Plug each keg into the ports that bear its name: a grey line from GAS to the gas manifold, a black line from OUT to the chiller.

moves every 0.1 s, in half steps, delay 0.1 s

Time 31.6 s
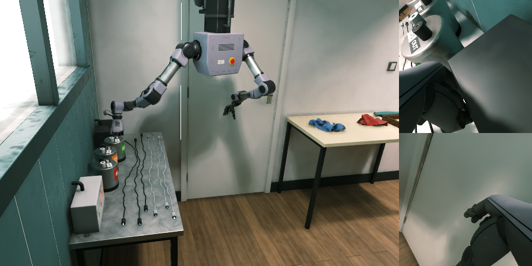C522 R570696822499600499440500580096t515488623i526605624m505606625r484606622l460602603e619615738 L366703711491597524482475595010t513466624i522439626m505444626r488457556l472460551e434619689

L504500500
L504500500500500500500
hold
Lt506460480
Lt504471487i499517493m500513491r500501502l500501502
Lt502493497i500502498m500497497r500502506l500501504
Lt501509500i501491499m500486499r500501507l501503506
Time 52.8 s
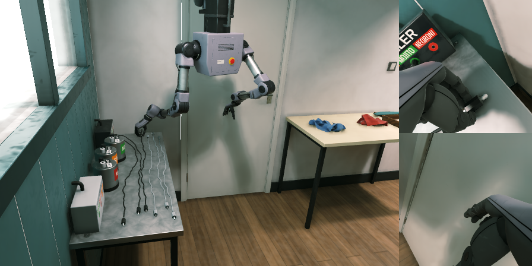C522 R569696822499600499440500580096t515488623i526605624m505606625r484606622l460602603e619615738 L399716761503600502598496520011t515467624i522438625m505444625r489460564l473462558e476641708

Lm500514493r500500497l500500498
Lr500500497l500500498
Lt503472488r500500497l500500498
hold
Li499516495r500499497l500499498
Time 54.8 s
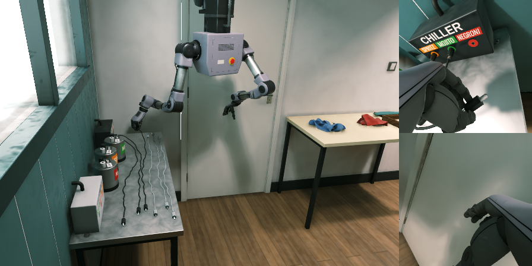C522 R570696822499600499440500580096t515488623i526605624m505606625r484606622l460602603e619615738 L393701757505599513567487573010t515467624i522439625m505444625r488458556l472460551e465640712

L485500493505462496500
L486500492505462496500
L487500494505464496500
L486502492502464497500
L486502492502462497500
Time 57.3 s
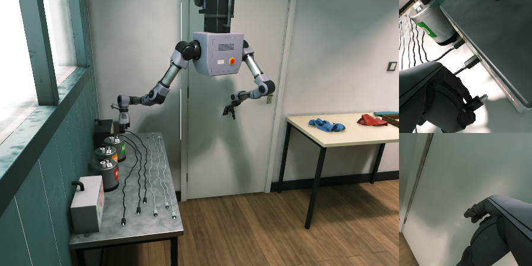C522 R570696822499600499440500580096t515488623i526605624m505606625r484606622l460602603e619615738 L366703749493597525482474595010t515467624i522439625m505444625r488458556l472460551e434628725

L477500495
L483500497
L485498498499500502500
L484494499
L486494500
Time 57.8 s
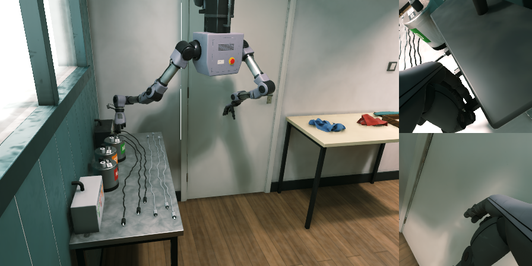C522 R570696822499600499440500580096t515488623i526605624m505606625r484606622l460602603e619615738 L361703748493597525482474595010t514467624i522439625m505444625r488458556l472460551e431626728

L488494500501500503500
hold
hold
hold
L484492499t505466485i498519493m500518491r500499500l500499500
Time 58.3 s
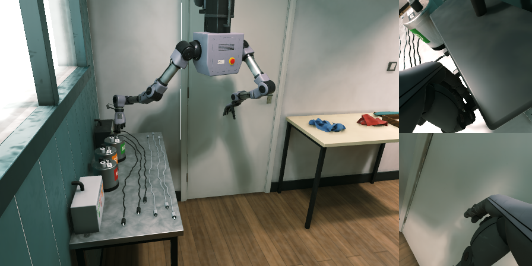C522 R570696822499600499440500580096t515488623i526605624m505606625r484606622l460602603e619615738 L361703748493597525482474595010t514467624i522439625m505444625r488458556l472460551e431626728

L477490500500500504500t506462481i498521491m500520489
L469488500
L469488500t506461480i498522491m500521488
L465484499501500506500
L459480498
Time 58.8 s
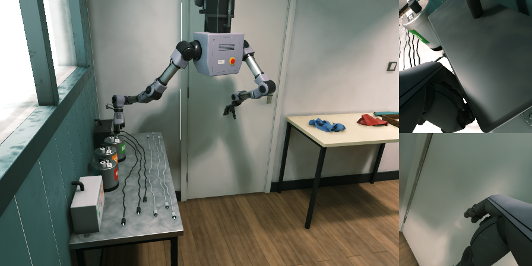C522 R571696822499600499440500580096t515488623i526605624m505606625r484606622l460602603e619615738 L359703748493597525481474595010t513466624i522439626m505443626r488457556l472460551e429624730

L454478497501502510500
L449476499
hold
L458478500
L472484499501502506500
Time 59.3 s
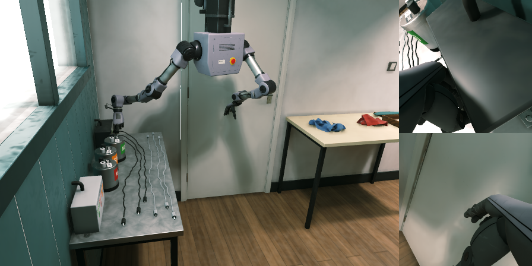C522 R572696822499600499440500580096t515488623i526605624m505606625r484606622l460602603e619615738 L358703748493597525481474595010t513465624i522438626m505443626r488457556l472460551e428623731

L486492500501502503500
L496496500499500502500
L504500500498500499500
L506502499
L504502500500502500500
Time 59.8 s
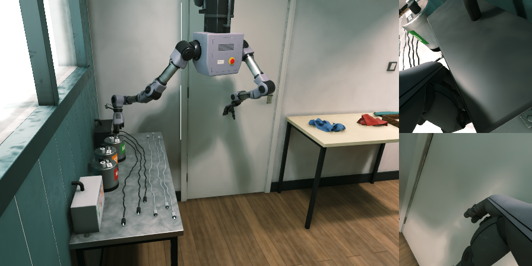C522 R569696822499600499440500580096t515488623i526605624m505606625r484606622l460602603e619615738 L358703747493597525481474595010t514466624i522439626m505443626r488457556l472460551e429625730

hold
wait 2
Rr500499500
Rr502480501l502492504
Rr504448487l508464505
Rr505439457l512440485
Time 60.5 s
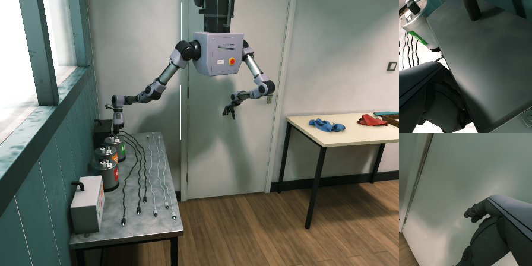C522 R569696822499600499440500580096t515488623i526605624m505606625r486580621l463588609e619615738 L358703747493597525482474595010t514466624i522439626m505444626r488457556l472460551e430625730

Rr502460447l510448457
Rr500488462l504475456
Rr500499485
Rr500500495l500501491
Rt500501501i500499501m500498500r500500498l500501496 Li498523491
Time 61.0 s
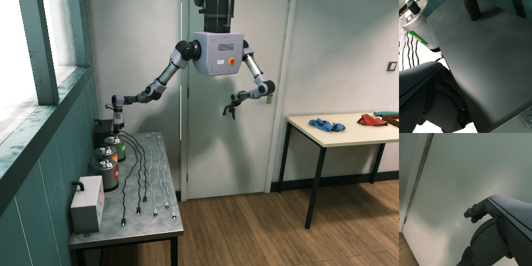C522 R569696822499600499440500580096t515488623i526605624m505606625r489540567l473537562e619615738 L358703747493597525482474595010t514466624i522439626m505444626r488457556l472460551e430625730

Rt500505501i500495501m500495500 Lt504472488i499515494m500514492r500501502l500501502
Rt500508501i499492501m500492500 Lt502494497i500501498m500498497r500502506l501502505
Rt500510501i499492500m500490500 Lt501510500i501491499m500487499r500501507l500501506
Rt500510500i500495498m500489500 L504498500t500513501i501490500m500485500r500501506l500501505
Rt500510500i500497498m500489500 L510478504500502500500t500514501i501491500m500488501r500501505l500501504
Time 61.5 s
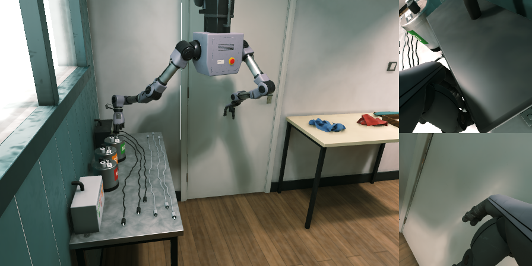C522 R570696822499600499440500580079t515500624i525593626m505594625r489540566l473538560e619615738 L359703748493597525482474595026t515473624i522431625m505432625r489459563l473461557e430625729

Rt500510500i500496499m500489500 L516458512503506499500t500506500i500497500m500496500r500501503
Rt500511500i499493500m500490500 L530446524506516499500t500501500
Rt500511500i499490500m500490500 L545446530508528498500t500498500i500501500
Rt500511500i499490500m500489500 L553454533508536498500
Rt500509500i499489500m500495500 L551464532509538496500
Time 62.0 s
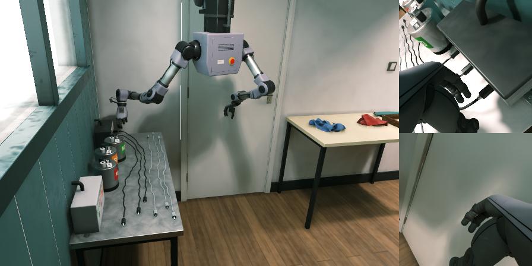C522 R570696822499600499440500580048t515516624i524582625m505577625r489540566l473538560e619615738 L368691754498595530499470595035t515478624i523428625m505428625r489460566l473462560e436629717

Rt500502500i499490500m500495500 L549472531509538496500
Rt500502500i500495500m500497500 L549476528511538497500
Rt500499500i500499500m500499500 L548478525510538499500
Rt501513498i500495499m500494498r500500499l500500498 L548478525508538498500
Rt500501500i500498500m500499500r500501500l500500499 L546480524508538498500
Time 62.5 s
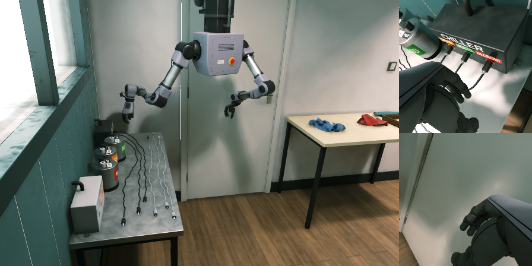C522 R570696822499600499440500580034t516522624i523572625m505571625r489540566l473538559e619615738 L381684761511593536530463588034t515477624i523428625m505428625r489460566l473462560e442632709

Rt500503500i500498500m500498500r500500501 L547480522508538498500
Rt499496501i500501501m500502501r500500501l500500501 L547480520510538499500
Ri500501500 L547480520509538501500
L547482520509538501500
L546482517509536501500
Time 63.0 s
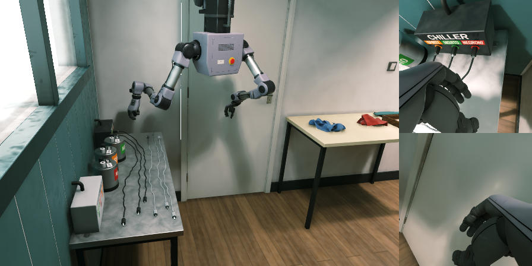C522 R570696822499600499440500580033t515523625i523571625m505571625r489540566l473538560e619615738 L393679766523590537557457570034t515477624i523428625m505428625r489460566l473462560e449634703

L544484513509536501500
L542486512508538503500
L542488512510538504500
L542488512510538504500
L540490508510536504500
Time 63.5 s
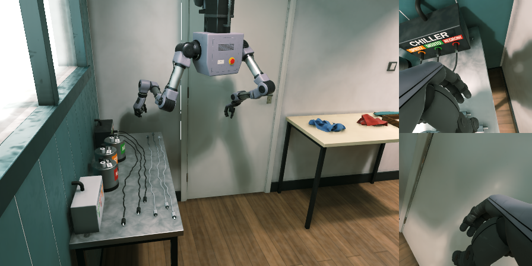C522 R570696822499600499440500580034t515523625i523572625m505571625r489540566l473538560e619615738 L405675769533588534578454544034t515477624i523428625m505428625r489460566l473462560e456635697

L535492508508534505500
L523496505505522503500
hold
hold
hold
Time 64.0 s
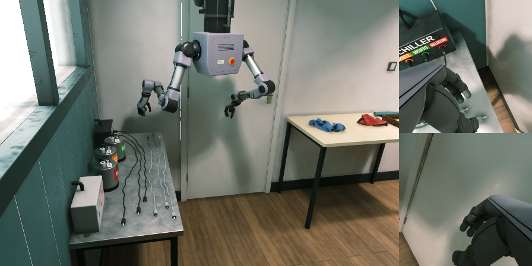C522 R570696822499600499440500580034t515523625i523572625m505571625r489540566l473538560e619615738 L410674770536588532585455529034t515477624i523428625m505428625r489460566l473462560e460635695

L515498502503514502500
L529494506508530505500
L536494506509538508500
L535496505508536510500
L533496504510534511500
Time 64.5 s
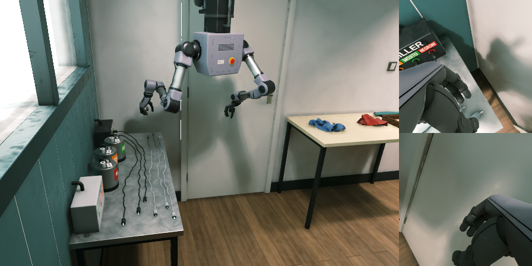C522 R570696822499600499440500580034t515523625i523572625m505571625r489540566l473538560e619615738 L416673771538588528591459506034t515477624i523428625m505428625r489460566l473462560e465635691

L533496504510536511500
L529496502510536511500
L527496503509534513500
L527496503509534515500
L528498501509534515500
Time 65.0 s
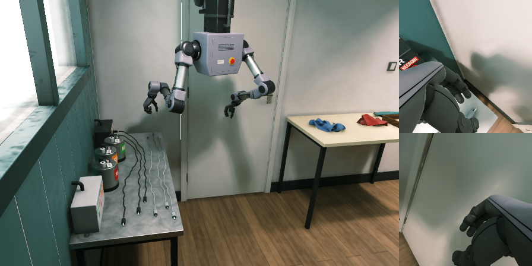C522 R570696822499600499440500580034t515523625i523572625m505571625r489540566l473538560e619615738 L424672772536590523592470474034t515477624i523428625m505428625r489460566l473462560e473633685

L526498500508534517500
L522498499508532517500
L522498499509532520500
L520498498509530520500
L521498497508530521500
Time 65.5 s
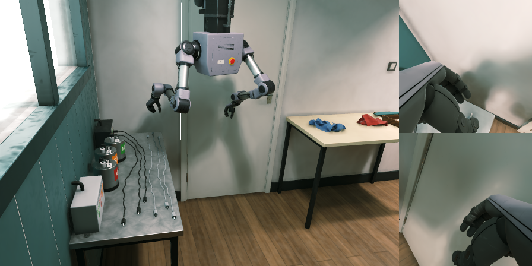C522 R570696822499600499440500580034t515523625i523572625m505571625r489540566l473538560e619615738 L429671772527594520583488446034t515477624i523428625m505428625r489460566l473462560e480631679

L518498497508528521500
L517498496507528523500
L515498495507528526500
L513498494506528528500
L514498492506526528500
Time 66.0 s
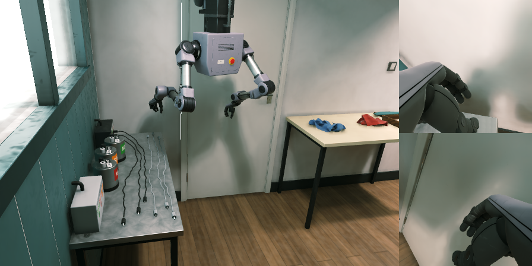C522 R570696822499600499440500580034t515523625i523572625m505571625r489540566l473538560e619615738 L433671771511597521567508427034t515477624i523428625m505428625r489460566l473462560e488627674

L514496492506524528500
R500498500 L513496491506524528500
R500484500500502500500 L510496492505522529500
R500468500500504500500 L508496491505520526500
R500452500500506500500 L507496493504516524500
